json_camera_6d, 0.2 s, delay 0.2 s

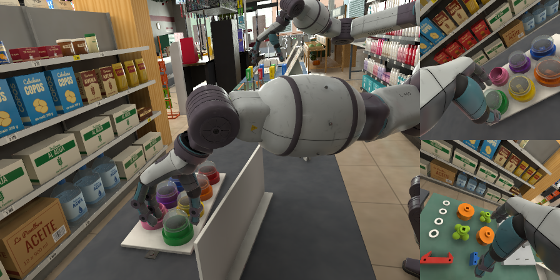R 280 -393 1310, 12 93 35, -80 -12 58, 119, tips 21 -14 152, 30 130 154, 6 130 155. L -77 160 574, 12 93 36, 96 -1 -29, 68, tips 22 -14 153, 30 -102 154, 6 -102 155. Base. Camera 402, -12 -93 -35
{"right": {"position": [0.280, -0.393, 1.310], "rotation": [-0.583, 0.352, -0.733, -0.804, -0.118, 0.583], "gripper": 0.119, "thumb": [0.021, -0.014, 0.152], "index": [0.030, 0.130, 0.154], "middle": [0.006, 0.130, 0.155]}, "left": {"position": [-0.077, 0.160, 0.574], "rotation": [0.266, -0.374, 0.889, 0.957, -0.010, -0.290], "gripper": 0.068, "thumb": [0.022, -0.014, 0.153], "index": [0.030, -0.102, 0.154], "middle": [0.006, -0.102, 0.155]}, "base": [0.000, 0.000, 0.000]}

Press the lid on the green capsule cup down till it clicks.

{"right": {"position": [0.280, -0.393, 1.311], "rotation": [-0.583, 0.352, -0.733, -0.804, -0.118, 0.583], "gripper": 0.119, "thumb": [0.021, -0.014, 0.152], "index": [0.030, 0.130, 0.154], "middle": [0.006, 0.130, 0.155]}, "left": {"position": [-0.076, 0.162, 0.575], "rotation": [0.273, -0.374, 0.886, 0.955, -0.007, -0.297], "gripper": 0.044, "thumb": [0.022, -0.028, 0.153], "index": [0.030, -0.088, 0.154], "middle": [0.006, -0.089, 0.155]}, "base": [0.000, 0.000, 0.000]}
